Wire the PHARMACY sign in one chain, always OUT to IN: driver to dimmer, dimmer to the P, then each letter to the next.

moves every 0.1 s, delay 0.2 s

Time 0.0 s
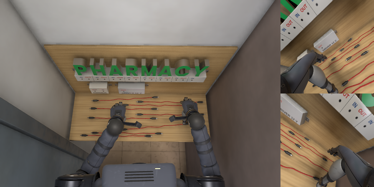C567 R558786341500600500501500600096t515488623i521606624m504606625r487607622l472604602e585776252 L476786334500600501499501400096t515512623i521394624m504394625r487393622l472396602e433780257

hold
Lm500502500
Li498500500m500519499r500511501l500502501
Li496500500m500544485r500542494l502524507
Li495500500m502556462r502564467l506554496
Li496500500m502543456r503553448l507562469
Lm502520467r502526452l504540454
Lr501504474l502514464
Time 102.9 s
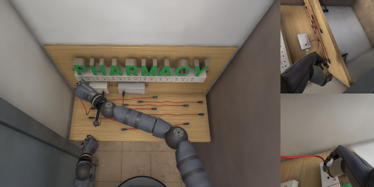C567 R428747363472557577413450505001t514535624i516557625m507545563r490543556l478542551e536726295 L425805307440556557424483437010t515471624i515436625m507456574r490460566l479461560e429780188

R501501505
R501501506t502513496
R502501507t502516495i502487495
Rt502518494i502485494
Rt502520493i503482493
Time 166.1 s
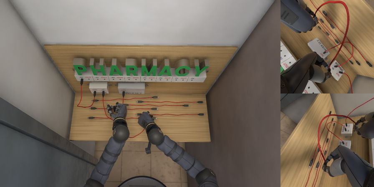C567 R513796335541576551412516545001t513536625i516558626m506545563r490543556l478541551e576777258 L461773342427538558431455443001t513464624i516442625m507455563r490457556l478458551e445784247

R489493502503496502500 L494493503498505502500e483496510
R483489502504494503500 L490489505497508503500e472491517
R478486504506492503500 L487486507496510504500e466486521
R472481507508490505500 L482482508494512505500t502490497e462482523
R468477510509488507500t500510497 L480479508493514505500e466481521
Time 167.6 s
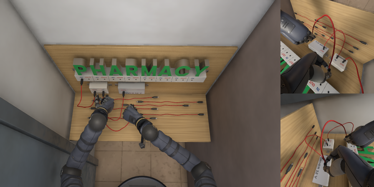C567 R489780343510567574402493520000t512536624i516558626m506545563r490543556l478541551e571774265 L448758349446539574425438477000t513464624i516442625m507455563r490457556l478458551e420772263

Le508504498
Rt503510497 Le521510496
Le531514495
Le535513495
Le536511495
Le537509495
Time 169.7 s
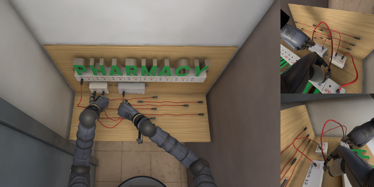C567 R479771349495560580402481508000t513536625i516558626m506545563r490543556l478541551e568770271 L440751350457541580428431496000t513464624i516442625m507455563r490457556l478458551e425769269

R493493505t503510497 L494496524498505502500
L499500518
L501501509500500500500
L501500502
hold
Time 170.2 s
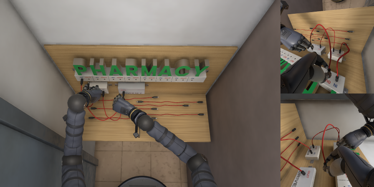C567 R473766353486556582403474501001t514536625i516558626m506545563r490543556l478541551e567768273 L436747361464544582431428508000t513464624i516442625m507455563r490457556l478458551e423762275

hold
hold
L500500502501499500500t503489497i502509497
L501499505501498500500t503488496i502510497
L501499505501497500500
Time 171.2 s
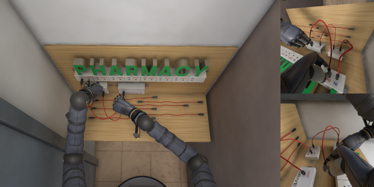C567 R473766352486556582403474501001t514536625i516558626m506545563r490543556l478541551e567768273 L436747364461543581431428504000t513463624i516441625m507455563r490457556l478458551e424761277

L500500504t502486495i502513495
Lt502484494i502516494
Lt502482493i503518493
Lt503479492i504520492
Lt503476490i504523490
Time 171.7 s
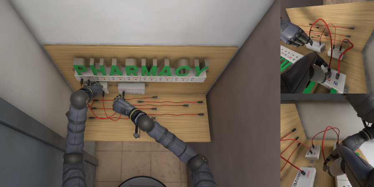C567 R473766352486555582403474501001t514536625i516558626m506545563r490543556l478541551e567768273 L436747365461543581431428504000t514463624i516442625m507455563r490457556l478458551e424761277

L500500503
L500500504
L500501505t504477491
L501501506
L501502507
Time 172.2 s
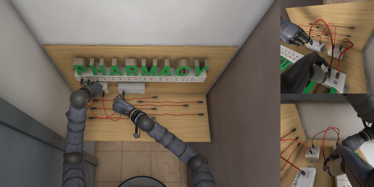C567 R473765352486555582403474501001t514536625i516558626m506545563r490543556l478541551e567768273 L436746365461542582431428504000t513462624i519442625m507455563r490457556l478458551e424761277

hold
L500502506t506477491
hold
hold
L500502504t504482493i500519492
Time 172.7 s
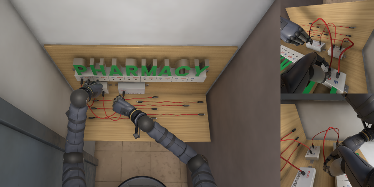C567 R473765352486555582403474501001t514536625i516558626m506545563r490543556l478541551e567768273 L436746366461542582431428504000t514462624i520442625m507455563r490457556l478458551e424760278

L500501502t501494498i499506498
L499501501t500501500i500499500
L500500500t500502500i500498500e503502500
L500501497501499500500t500503500i501497500
L501503493502499500500
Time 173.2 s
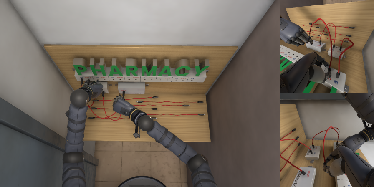C567 R473766352486556582403474501001t514536625i516558626m506545563r490543556l478541551e567768273 L436746365461542582431428504001t513464624i519440626m507455563r490457556l478458551e424761278

L501503491502499500500
L500502492502499500500i500501500
L500501496i500501500
Lt501502500i499500500m500501503r500502502l500501502
Li497499500m500502507r500501504l500501503
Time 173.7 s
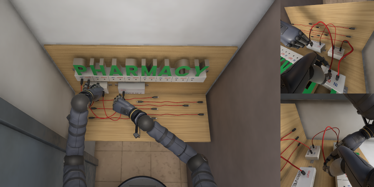C567 R473766352486555582403474501001t514536625i516558626m506545563r490543556l478541551e567768273 L436747362459540582431428500004t513466624i520439626m507455563r490457556l478458551e424764274

Lt501503500m500501508r500502507l501503504
Lt501496500i497503500m500500509r500502509l501502507
L500500499i499504500l501501506
L499501499i499505500
Lt500496500i500505500r500500501
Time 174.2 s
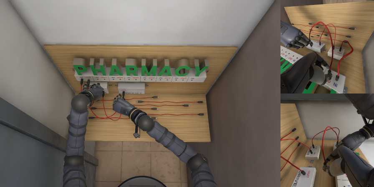C567 R473766352486556582403474501001t514536625i516558626m506545563r490543556l478541551e567768273 L436747362459540582431428501002t515465624i516440626m507456573r490460565l479462558e424764274

Lt500501500i500505500
Lt501499500i501503499
Lt501493498i501507497m500500498r500500498l500500499
L500499501m500500497r500500497l500500498
L500498502t501491498i501506498
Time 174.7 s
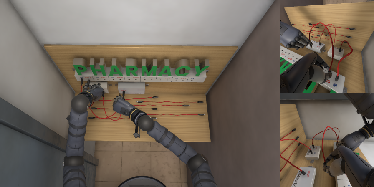C567 R473766352486556582403474501001t514536625i516558626m506545563r490543556l478541551e567768273 L436748362459540582431428501000t515465624i516445625m507456574r490460566l479461559e424764274

L501498503m500500497r500500497l501500497
L501499505t500493498i501507498m500500497l501499498
L500500506r500499498
L500500507l500499499
hold
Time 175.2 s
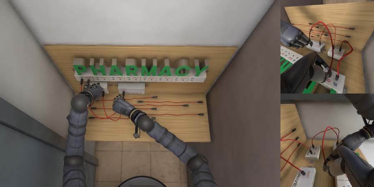C567 R473765352486555582403474501001t514536625i516558626m506545563r490543556l478541551e567768273 L436747362459540582431428501000t516463624i516445625m507456569r490460562l479460556e424763275

hold
L501501507
L501501508
L501501509
L501502510
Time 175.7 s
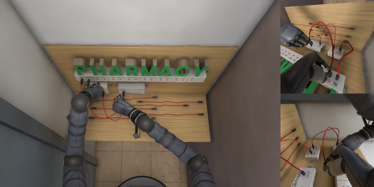C567 R473765352486555582403474501001t514536625i516558626m506545563r490543556l478541551e567768273 L436747363459540582431428501000t516463624i516445625m507456569r490459562l479460555e424763275

L501502511
Lt498492497i501505498
Lt499493498i501506498
L499501508
hold
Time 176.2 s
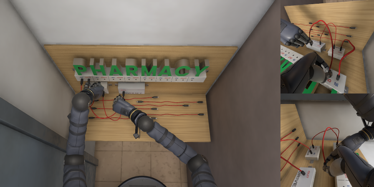C567 R473765352486555582403474501001t514536625i516558626m506545563r490543556l478541551e567768273 L437747364459540582431428501000t517464624i517445625m507456569r490459562l479460555e425763276

hold
Rt501510497
L500501506
L500501503r500500499
L500501500t498492498m500500499
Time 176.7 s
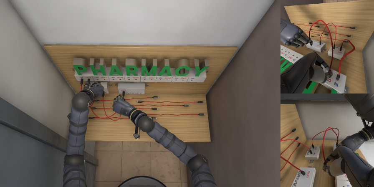C567 R473765352486555582403474501001t514536625i516558626m506545563r490543556l478541551e567768273 L437747364459540582431428501000t517464624i517446625m507456569r490459562l479460555e425763276

L500501499
L500500498r500499499l500500499
Lt500492497
Lm500500499
Lt501495499i501504499m500500498r500500499l500500499
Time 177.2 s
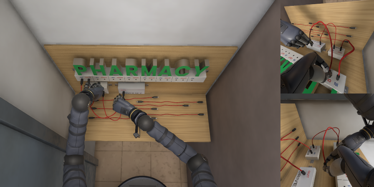C567 R473766353486556582403474501001t514536625i516558626m506545563r490543556l478541551e567768273 L437747363459540582431428500000t516464624i516446625m507456568r490458560l478460554e424763275

Lt501495499
Lm500500499e507502500
Le517505501
Le524507502
Le527506502
Lt501494498i500506498
Lt501492498i500507498r499499499
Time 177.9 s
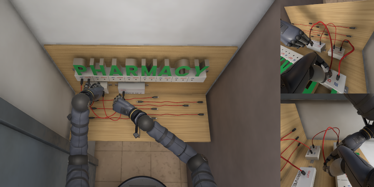C567 R473766352486556582403474501001t514536625i516558626m506545563r490543556l478541551e567768273 L437747363459540582431428501000t516464625i517445625m507456566r490459559l478460554e433766276

Lt502491497i501507497m500500498r499499498l500499499e504501500
Lt500494498i501505498
L501500500m500500499
Lt500493498m500500501r500500501l501500500
Lt500494498i501504499m500500502l501501501
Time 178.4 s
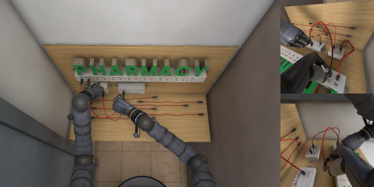C567 R473766352486556582403474501001t514536625i516558626m506545563r490543556l478541551e567768273 L437747363459540582431428500000t516464624i516446625m507456565r490458558l478459553e435766276

L501499499t499499499i499498500r500500503e495499500
L502499499t499505500i499492500m500503505r500502506l501501505e491498500
L502499499t499507500i498490500m499501507l500501504e491497500
L504496496500499500500t500508500i499491500r500501504e490497501
L507491492t500504500r500500502l500500502e488495502
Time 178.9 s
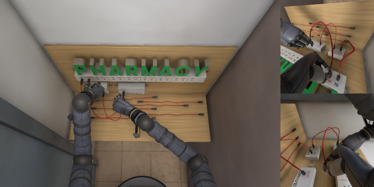C567 R473766352486556582403474501001t514536625i516558626m506545563r490543556l478541551e567768273 L437747363459540582431428500001t515466624i516442625m507457569r490459562l479460556e433766276

L507489482m500499502r500500502e490498498
L504489469500499498500
L499492468501496494500l501500501
L492496479503492489500
L488500491503490486500
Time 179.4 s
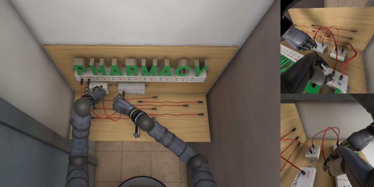C567 R473766352486556582403474501001t514536625i516558626m506545563r490543556l478541551e567768273 L440743353458540581429429499011t515471624i515435625m506456574r490460566l478460559e429766273

L486502498503490486500
L485501501504489487500e495506492
L486498502504489487500e492503494
R497495499 L485494503504488487500
R491488499 L485489504504487488500
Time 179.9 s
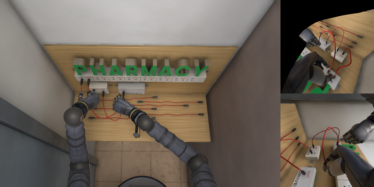C567 R473766353486556582403474501001t514536625i516558626m506545563r490543556l478541551e567768273 L433743349454546576416449480011t515471624i515435625m506456574r490460566l479460559e428770269

R483480498 L485484505504486490500
R474472496500500499500 L484480507504485492500
R466470492500500498500e472483516 L484478507502484493500
R460473487500500497500e475475522 L483476506501484495500
R460477491500500495500e477464527 L484476505500484496500
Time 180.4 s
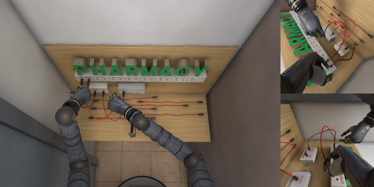C567 R464756351487556582403475501001t514536625i516558626m506545563r490543556l478541551e557763278 L424735352445551567416469455011t515471624i515435625m506456574r490460566l479460559e430766274

R464480501500501491500e475453530 L486478505499485497500
R473486515500501491500i501489496e479450527 L489482505499487498500
R486495527500500493500t502512496i502487495e490455522 L491487503499490499500
R496500529t502514495i502485494e498464516 L495491502500494500500
R501502523t502517495i502484494e502474511
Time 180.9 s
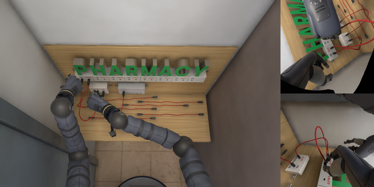C567 R446746352495557582401488502001t514536625i516558626m506545563r490543556l478541551e545740292 L416724354433555550429474434011t515471624i515435625m506456574r490460566l479460559e430757283

R502501514500500500500t503519493i503483493e502484506
Rt502513496i502488496 L500500499500500500500
R500500500t502510497i501491497
hold
hold
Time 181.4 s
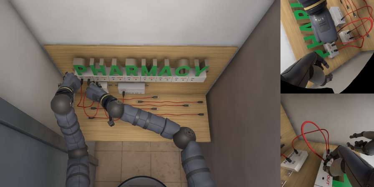C567 R446747361496557582401490502000t513536625i517557626m506545563r490543556l478541551e546732295 L415722354431555547432474432011t515471624i515435625m506456574r490460566l479460559e430756283

hold
hold
L501499500
hold
hold
hold
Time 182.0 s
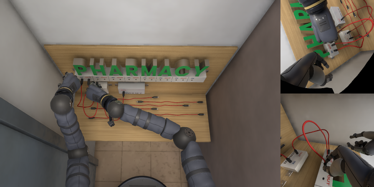C567 R446747361496557582401490502001t514536625i516558626m506545563r490543556l478541551e546732295 L415722354431555547432474432011t515471624i515435625m506456574r490460566l479460559e430756284

R500499502498500500500t502512496i502488496
R500498503497500500500e500490503 L500500500
R500498504497500501500e501488504
R501499504497501500500e502488503
R502500504e501489503
R501499504e502491502
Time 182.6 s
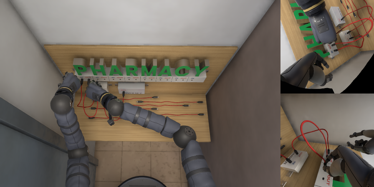C567 R446747362496560580401489503000t514536625i516557626m506545563r490543556l478541551e546728297 L415722354431555547432474432011t515471624i515435625m506456574r490460566l479460559e430756284

R501500505e501492502
R501500505e501491502
Rt502515495i503485494
Rt502517494i503483493
Rt502520493i503481492
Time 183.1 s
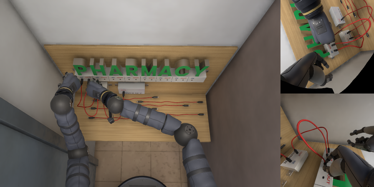C567 R446746364497561579401490503000t514536624i516557626m506545563r490543556l478541551e546724298 L415722354431555547432474432011t515471624i515435625m506456574r490460566l479460559e430756284

Rt502522492i503479491
Rt503526490i505476489
R501500504
R502500506i504476489e501494501
R502501507t503525490e501491502
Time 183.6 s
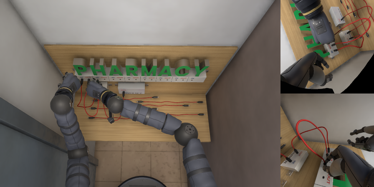C567 R447747364497561579401490503000t514536625i516557625m506545563r490543556l478541551e546724298 L415722354431555547432474432011t515471624i515435625m506456574r490460566l479460559e430756284

R503502509e501491502
R503501509e500491502
R503501510e500492501
Re500497500
hold
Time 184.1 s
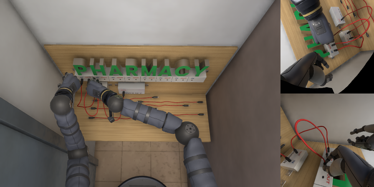C567 R447746365496561579401490503000t515536625i516557625m506545563r490543556l478541551e546719299 L415722354431555547432474432011t515471624i515435625m506456574r490460566l479460559e430756284

hold
R502502506t501519493i503482492e500495501
R501501503500500500500t500507498i501494498e502494501
R500501502t500499500i500501500e501493501
R500501500t500498500i500502500e501493501
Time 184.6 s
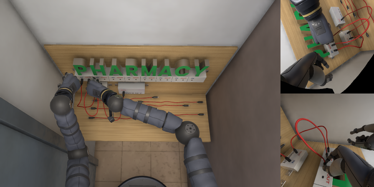C567 R447746365496561579401490503000t515536625i516557625m506545563r490543556l478541551e547718299 L415722354431555547432474432011t515471624i515435625m506456574r490460566l479460559e430756284

R500501497502500500500t500497500i499503500
R499502494503499500500t500496500i499504500
R499503492503498500500
R500502492503499500500i500502500
R500501495m500500502r500499502l500499501
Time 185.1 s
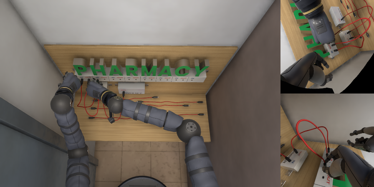C567 R446747363495559581401490502007t515531625i516561626m506545563r490543556l478541551e548718299 L415722355431555547432474432011t515471624i515435625m506456574r490460566l479460559e430756284

Rm500500504r500497503l501497503
Rm500499504r500498506l500498505
Rt500501500i499500500m500499507r500499504
Rt500506500i500495500m500499508r500500507l500500506
Rt500507500
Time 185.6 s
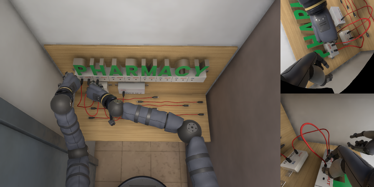C567 R446747362495557582401490501008t515530625i516562626m506544567r490540560l478539555e549719299 L415722354431555547432474432011t515471624i515435625m506456574r490460566l479460559e430756284

R500499499t500507500i501494500
Rt500501499i501494500
Ri501494500
Rt500503499i500497499
Rt500509498i500495498m500500499r500500499l501500499
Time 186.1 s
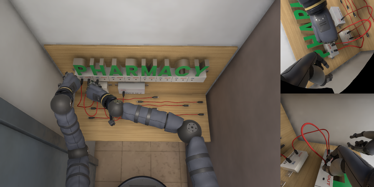C567 R446747362495557582401490501000t515536625i516556626m506544574r490540566l478539560e549718299 L415722354431555547432474432011t515471624i515435625m506456574r490460566l479460559e430756284

R501500501t501513497i501495497m500500497r500500497l501500497
R501500503t501511497i501494497
R501500505i501492497m500500497r500500497
R502500506t500510497i501490497m500500497r500500497l501500497
R502500508t500512496i502488496m500500497
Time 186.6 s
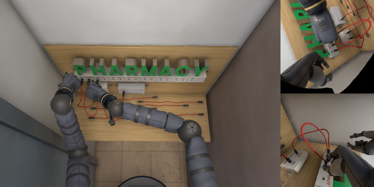C567 R446747362495557582401489501000t516538624i516556625m506544571r490540563l479539557e549718299 L415722354431555547432474432011t515471624i515435625m506456574r490460566l479460559e430756284

R503501510t500513495i502487495m500500497r500500497
Rt500515495i503485494m500500497r500500497l500500498
Rt500516494i503484493m500500497l500500498
Rt500517494m500500497r500501497l500501498
Rm500500497
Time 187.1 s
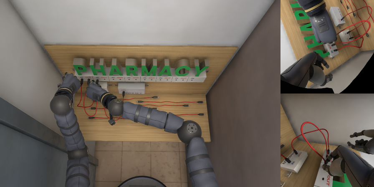C567 R446747362494557582401489500000t517539624i517555626m506544567r490540559l479539554e548718299 L415722354431555547432474432011t515471624i515435625m506456574r490460566l479460559e430756284

Rl500501499
R504501509
R505501510m500501499r499501499l500501499
R505501512
R506501514
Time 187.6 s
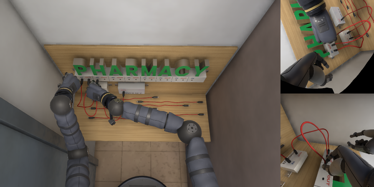C567 R446747362494557582401489500000t518539624i517555625m506544564r490541557l479540552e549718299 L415722354431555547432474432011t515471624i515435625m506456574r490460566l479460559e430756284

R507501515r500502499l500501499
R507502516
R506502514
Rt499513495i502487495
Rt498507498i501493498m500500501r500500501l501500502
